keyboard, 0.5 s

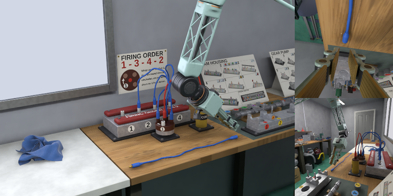R 357 578 1447, 65 67 36, -49 0 87, 24. Camera 653, -1 29 96, 100 3 0

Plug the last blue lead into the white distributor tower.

> d9 f39 w5
